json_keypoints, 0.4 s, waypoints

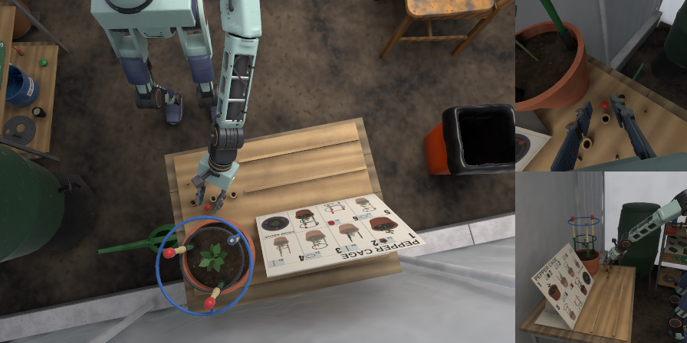R 607 180 78, 51 -29 -81, -49 -87 1, 43. Base. Camera 688 327 1097, -17 0 -99, 3 100 0
{"arm": {"points": [545.8, 214.8, 175.5, 622.0, 207.3, 77.9, 591.6, 152.6, 78.4]}, "base": [0.0, 0.0, 0.000]}

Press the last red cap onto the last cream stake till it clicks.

{"arm": {"points": [547.1, 209.5, 169.5, 622.5, 201.7, 72.0, 594.8, 150.1, 72.3]}, "base": [-0.3, -0.3, 0.000]}
